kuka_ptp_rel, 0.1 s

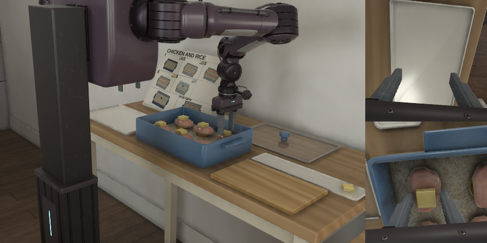R joints 89 31 -110 101 -69 -5 69, 443 -116 79, 0 0 -100, -100 0 0, 44. L joints 117 78 -128 120 -77 -1 -141, 374 351 153, 0 0 -100, -100 1 0, 76. Torso joints 856. Base. Camera -621 -1003 560, 66 68 -31, 73 -69 2

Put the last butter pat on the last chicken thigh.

R: PTP_REL {A1 0.34, A2 0.21, A3 0.26, A4 0.43, A5 -0.41, A6 0.22, A7 0.22}
